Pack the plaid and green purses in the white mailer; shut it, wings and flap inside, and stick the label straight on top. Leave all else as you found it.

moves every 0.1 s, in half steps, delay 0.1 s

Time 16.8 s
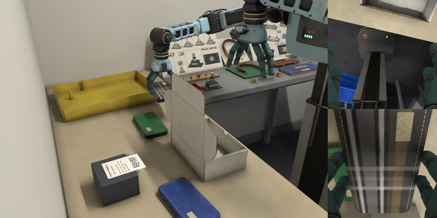C527 R499619538500600500596500528091t519447632i519555632m481554632r481447632e559560586 L566573461500600500438500578112t519566631i519434631m481434631r481566631e621530411

R601502387500494500500 L513530399500412500500
R603502385500494500500 L512532398500410500500
R601504387498494499500 L512532401500408500500
R595504384498494499500 L509532401498408499500
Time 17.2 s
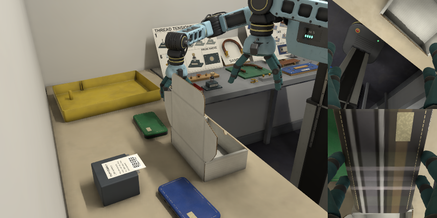C527 R514620520499600500595501531091t519447632i519555632m481554632r481447632e558564584 L567578445500600501408500540112t519566631i519434631m481434631r481566631e628533402

R591504381498494499500 L509532401497408500500
R576504371498494499500 L510532400497408500500
R564504363500494500500 L511532402499410502500
R550504357500494500500 L510526415500422500500
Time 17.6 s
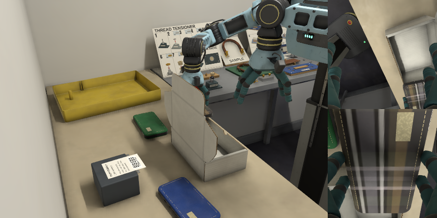C527 R527621501500600500594500534091t519447632i519555632m481554632r481447632e556572574 L568583430500600500401500490112t519566631i519434631m481434631r481566631e635535395

R546502354500492500500 L509520432500440500500
R543502354 L506512458500462500500
R539504358499494502500
R527510370499494502500
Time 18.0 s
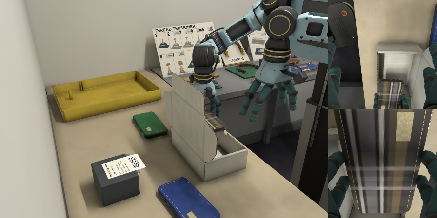C527 R534622477500600501593499538091t519447632i519555632m481554632r481447632e554578553 L569587419500600501409500458112t519566631i519434631m481434631r481566631e640537391

R515516388
R506514424
R502508460
hold
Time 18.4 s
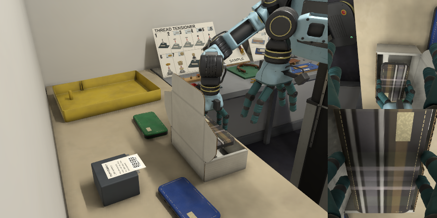C527 R536625460500600501592499540091t519447632i519555632m481554632r481447632e555578534 L569587419500600500410500456112t519566631i519434631m481434631r481566631e640537391

hold
hold
hold
hold
